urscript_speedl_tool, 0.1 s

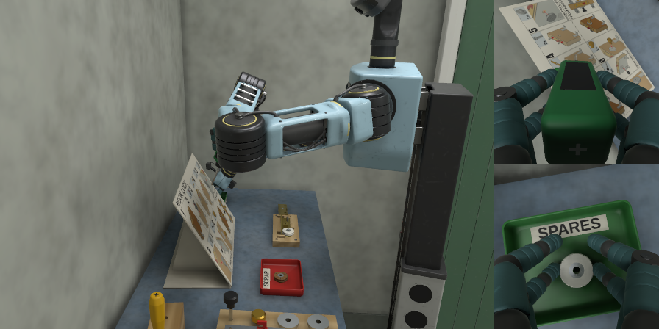R -147 677 1506, -53 84 13, 24 0 97, 25, tips 18 -22 130, 19 19 129, -19 25 131, -19 -26 131. L -59 345 1099, -30 86 41, 67 49 -55, 35, tips 17 26 130, 19 -25 130, -19 -24 130, -19 24 130. Base. Camera 706, 0 33 94, 100 -1 0

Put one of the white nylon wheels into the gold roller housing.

speedl(in_tool([0.050, 0.001, -0.074, 0.00, 0.00, 0.00]), a=5) # right
rq_move(199) # right
set_thumb([0.000, 0.000, 0.000]) # right
set_index([0.000, 0.000, 0.000]) # right
set_middle([0.000, 0.000, 0.000]) # right
set_ring([0.000, 0.000, 0.000]) # right
speedl(in_tool([-0.002, -0.003, 0.004, 0.00, 0.00, 0.00]), a=5) # left
rq_move(209) # left
set_thumb([0.000, 0.000, 0.000]) # left
set_index([0.000, 0.000, 0.000]) # left
set_middle([0.000, 0.000, 0.000]) # left
set_ring([0.000, 0.000, 0.000]) # left
set_base([0.000, 0.000, 0.00])
